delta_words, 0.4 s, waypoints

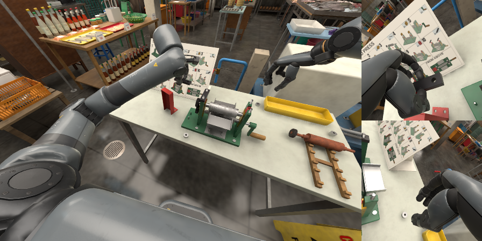R 363 272 410, 0 100 0, -36 0 93, 26, tips 17 26 124, 25 68 125, 6 68 124, -13 40 66. L 5 317 502, 0 100 3, -25 3 -97, 7, tips 17 -30 107, 25 -62 109, 6 -45 63, -14 -43 56. Base. Head 14 50. Camera 1312, 0 77 64, 100 0 0

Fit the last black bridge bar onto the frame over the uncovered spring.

R right 0 open 1t500500500i499499500m500499500r500500500 L right 81 up 23 near 46 cw 26 close 7t502491497i499509496m500500501r500500500 B500500500
